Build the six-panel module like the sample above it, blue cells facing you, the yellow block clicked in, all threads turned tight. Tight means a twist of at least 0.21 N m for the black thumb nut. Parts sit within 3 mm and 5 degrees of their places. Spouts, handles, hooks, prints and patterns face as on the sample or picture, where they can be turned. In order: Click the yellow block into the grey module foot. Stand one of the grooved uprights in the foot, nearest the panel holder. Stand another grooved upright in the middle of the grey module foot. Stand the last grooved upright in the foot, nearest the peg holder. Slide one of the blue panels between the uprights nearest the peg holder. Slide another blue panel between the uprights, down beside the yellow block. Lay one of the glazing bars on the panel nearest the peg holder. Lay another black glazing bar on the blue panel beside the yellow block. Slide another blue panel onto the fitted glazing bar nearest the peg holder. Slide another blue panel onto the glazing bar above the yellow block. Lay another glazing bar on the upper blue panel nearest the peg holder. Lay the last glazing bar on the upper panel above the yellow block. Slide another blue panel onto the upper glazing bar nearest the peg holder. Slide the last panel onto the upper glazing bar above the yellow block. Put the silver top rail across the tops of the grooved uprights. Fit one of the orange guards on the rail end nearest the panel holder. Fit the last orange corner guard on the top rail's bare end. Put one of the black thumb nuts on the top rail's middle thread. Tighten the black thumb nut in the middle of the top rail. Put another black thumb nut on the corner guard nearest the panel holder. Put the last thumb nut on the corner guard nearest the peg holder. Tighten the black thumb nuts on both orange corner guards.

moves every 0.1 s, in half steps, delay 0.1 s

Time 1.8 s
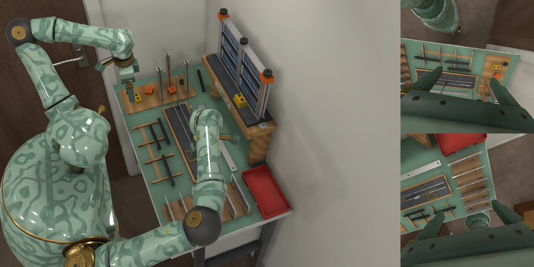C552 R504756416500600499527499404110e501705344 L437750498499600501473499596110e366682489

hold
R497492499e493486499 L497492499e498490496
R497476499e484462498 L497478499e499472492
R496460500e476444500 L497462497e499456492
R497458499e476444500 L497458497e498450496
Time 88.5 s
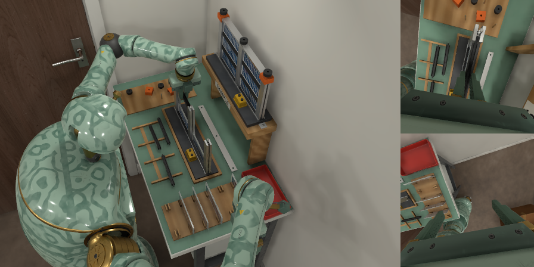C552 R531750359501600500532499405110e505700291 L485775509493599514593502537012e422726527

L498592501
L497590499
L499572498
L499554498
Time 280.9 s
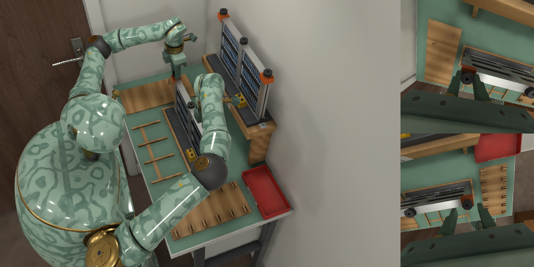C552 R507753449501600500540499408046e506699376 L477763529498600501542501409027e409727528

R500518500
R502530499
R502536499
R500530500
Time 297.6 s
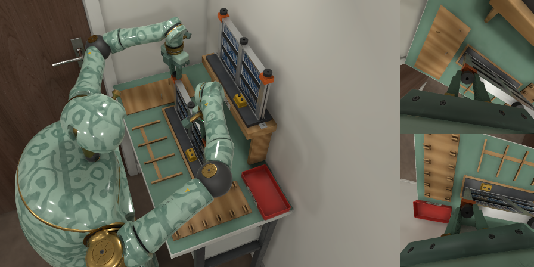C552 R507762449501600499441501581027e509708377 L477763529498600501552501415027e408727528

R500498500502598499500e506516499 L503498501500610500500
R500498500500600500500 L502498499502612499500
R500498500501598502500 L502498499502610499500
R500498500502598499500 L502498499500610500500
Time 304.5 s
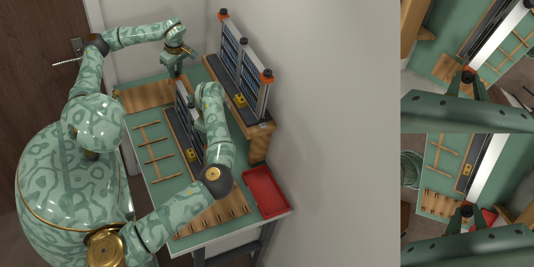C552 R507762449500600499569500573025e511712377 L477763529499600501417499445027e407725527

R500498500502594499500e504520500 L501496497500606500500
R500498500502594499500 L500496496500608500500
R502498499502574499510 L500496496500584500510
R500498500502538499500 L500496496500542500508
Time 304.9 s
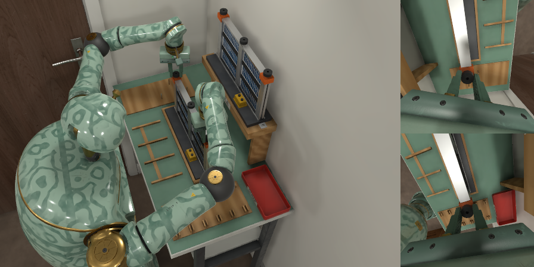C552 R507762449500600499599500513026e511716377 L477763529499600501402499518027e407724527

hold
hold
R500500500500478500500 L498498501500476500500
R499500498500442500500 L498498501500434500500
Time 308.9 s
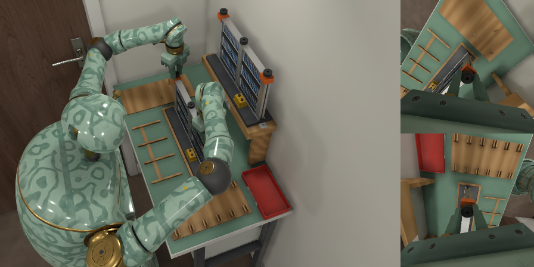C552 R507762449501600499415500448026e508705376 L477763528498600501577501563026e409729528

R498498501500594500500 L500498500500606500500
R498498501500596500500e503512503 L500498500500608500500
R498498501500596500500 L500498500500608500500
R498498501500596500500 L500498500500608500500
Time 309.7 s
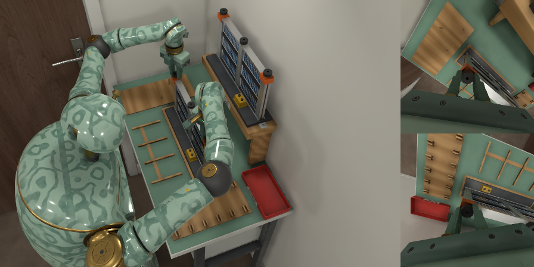C552 R507762449500600499433501574026e509708377 L477763528499600500564501423026e408727528

R500498500500596500500 L503498501502610499500
R500498500500594500500 L502498499502608499500
R500498500500594500500 L502498499500606500500
R500498500500596500500e504516500 L502498499500608500500
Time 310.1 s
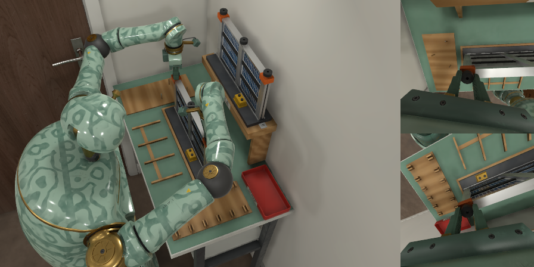C552 R507762449500600499496501600026e510709377 L477763529499600501491500400026e408726528

R500498500500596500500 L502496499500608500500
R500498500500596500500 L502496499500608500500
R500498500500596500500 L501496497500608500500
R500498500500596500500 L501496497500608500500
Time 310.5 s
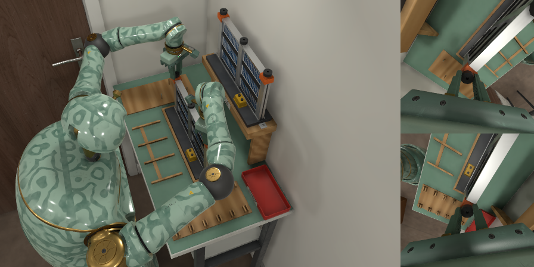C552 R507762449500600499562500579026e511712377 L477763529499600501423499436026e407725528

R500498500500596500500 L501496497500608500500
R500498500500596500500 L501494497500608500500
R500498500500596500500 L500494496500608500500
R502498499500574500510 L500494496500584500510
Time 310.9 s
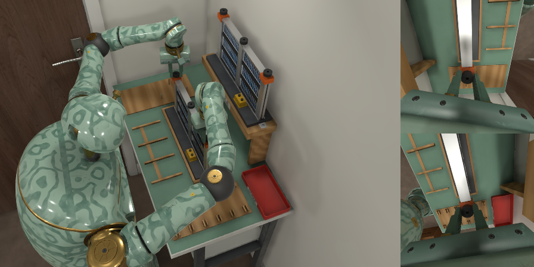C552 R507762449500600499598500520026e511714377 L477763529499600501400499509026e407724527

R500498500500538500509 L500494496500542500509
R499500498 L500494496500512500500
hold
R500500500500478500500 L498500501500476500500e498494501
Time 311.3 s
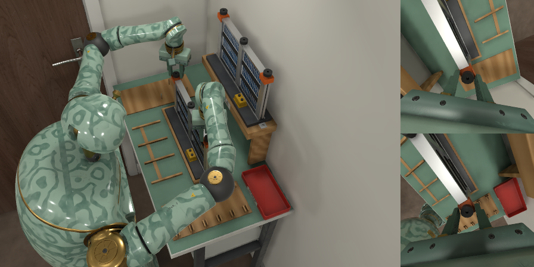C552 R507762449500600500600500503035e511715377 L477763528499600501404499528035e407724527

R498498501500440500500 L498500501500434500500
R497498499500414500500 L497500499500404500500
R497500499500406500500 L499500498500394500500
R500498500500404500500 L500500500500392500500
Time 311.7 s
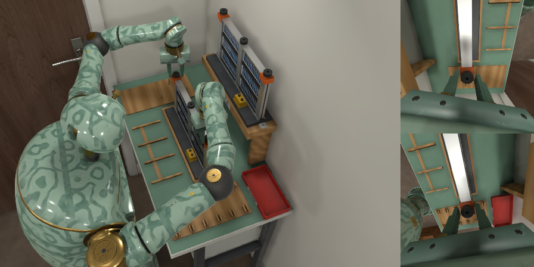C552 R507762449500600499589500546035e511713377 L477763529499600501402499479035e407723527

R499498498500404500500e499494498 L500500500499392498500
R499498498502406499500 L500500500501392497500
R499498498500404500500 L500500500502392499500
R499498498500404500500 L499498498500392500500
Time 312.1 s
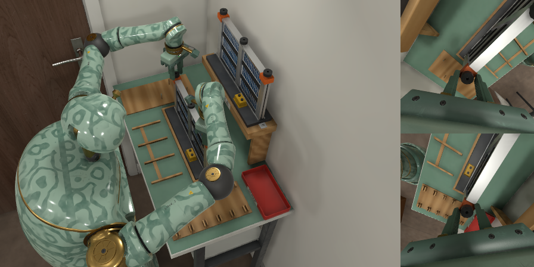C552 R507762449500600499530501595035e510711377 L477763529499600501455501411035e408725528

R498498501500404500500 L497498499500392500500
R497500499500406500500 L498500501500394500500
R499498498500404500500 L500500500500394500500
R499498498500406500500 L499500498500394500500
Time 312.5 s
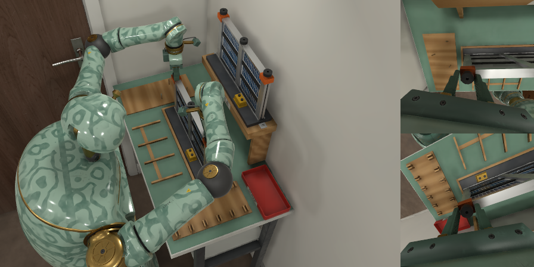C552 R507762449500600499461501592035e509708377 L477763529499600501531501405035e408726528

R499498498500406500500 L499500498500392500500
R500500500502404499500 L499498498500392500500
R500498500502404499500 L499498498500392500500e500498500
R499498498500404500500 L499498498500392500500
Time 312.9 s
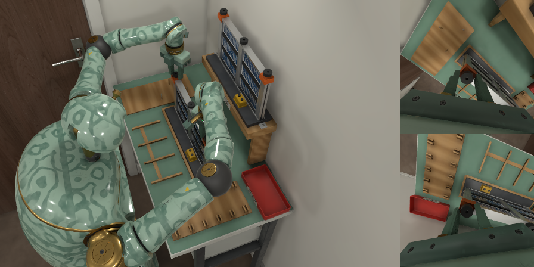C552 R507762449501600500411501546035e509706377 L477763529498600500589502454035e409727528

R499498498500404500500 L499498498502392499500
R499500498500406500500 L499500498500394500500
R500500500500406500500 L500498500500392500500
R500498500500404500500 L500498500500392500500
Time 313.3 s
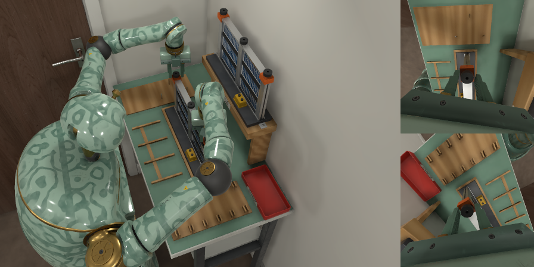C552 R507762449501600500402501479035e508705376 L477763528498600500595501531035e409728528

R497498499500404500500 L499498498500392500500
R499498498500404500500e502502499 L499500498500392500500e500504500
R499500498500404500500 L497498499500392500500
R500500500500426500500 L498498501500416500500
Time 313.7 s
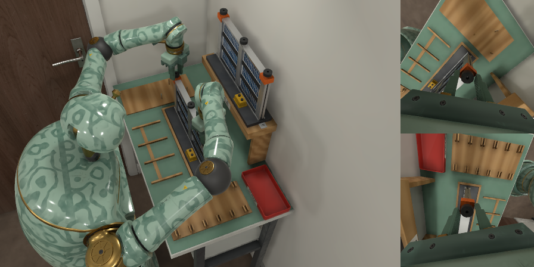C552 R507762449501600500439500420035e508705376 L477763528499600500545500589035e409729528

R500498500500462500500 L500500500500458500500
L499500498
hold
hold
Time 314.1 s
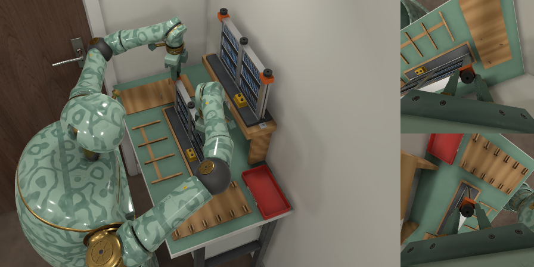C552 R507762449501600500454500411035e508704376 L477763528499600500528500596035e409730528

hold
R499500498500502500465 L500498500500500500465
hold
hold
hold
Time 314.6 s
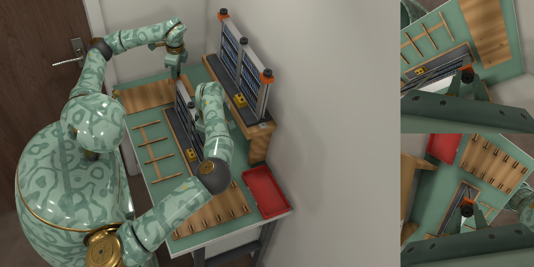C552 R507762449500600500453500412027e508704376 L477763529499600500528500596026e409730528

R500498500500506500500 L499498498500508500500
R499498498500536500500 L499498498500544500500
R497498499500570500500 L499498498500584500500
R497498499500588500500 L499498498500604500500
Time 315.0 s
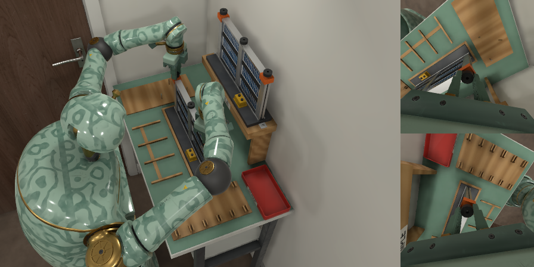C552 R507762449500600499432500427027e508705376 L477763528498600500556500583026e409729528

R498498501500592500500 L499498498500610500500
R498498501500592500500 L500500500500612500500
R498498501500592500500 L500500500500610500500
R498498501500592500500 L500500500500608500500
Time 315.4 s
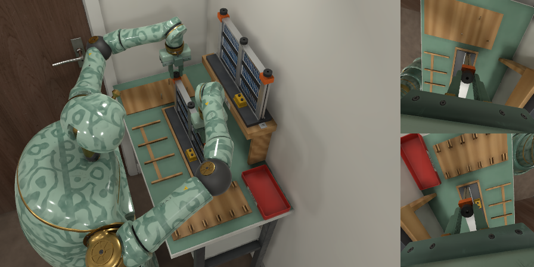C552 R507762449501600499401501485027e509705377 L477763528499600501598501518026e409728528

R498498501500592500500 L500500500500610500500
R498498501500590500500 L500500500500610500500
R498498501500592500500 L500500500500610500500
R498498501500592500500e504514500 L501500502500610500500
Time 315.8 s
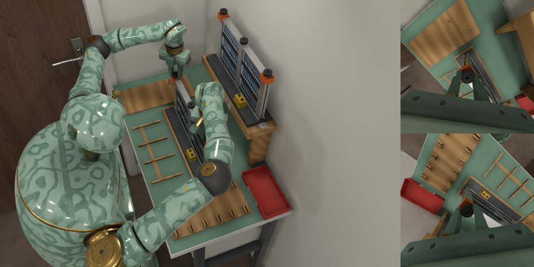C552 R507762449501600499413501549027e509706377 L477763528499600501581501442026e408727528

R498498501500592500500 L501500502500610500500
R498498501500592500500 L502498499500610500500
R498498501500592500500 L500498500502610499500
R498498501500592500500 L500498500502610499500
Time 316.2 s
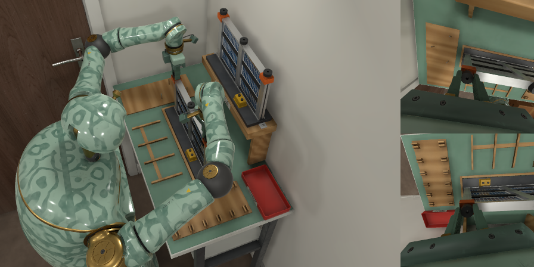C552 R507762449501600499462501593027e510709377 L477763529499600501515501401025e408726528

R500498500500592500500 L500498500500610500500
R500498500500592500500 L500498500500610500500
R500498500500594500500 L502496499502610499500
R500498500500592500500 L501496497502610499500
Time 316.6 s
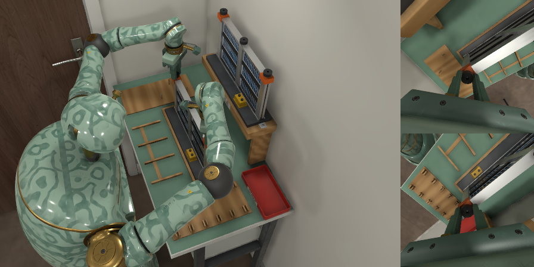C552 R507762449501600499528500596027e510710377 L477763529499600500440500420025e407725528

R500498500500592500500 L499496498500610500500
R500498500500592500500 L499496498500610500500
R500498500502588499500 L499496498500604500500
R500498500502558499500 L499496498500568500500
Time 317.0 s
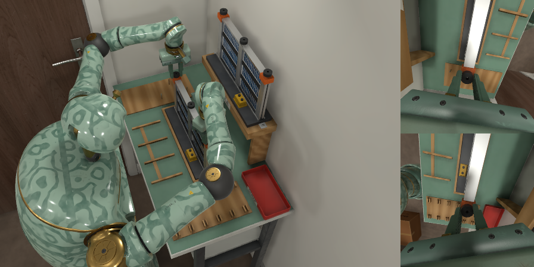C552 R507762449500600499581500559025e511712377 L477763529499600500401499485025e407724527

L499496498500528500500
R500498500500506500500
hold
hold
R500498500500530500500e502512499
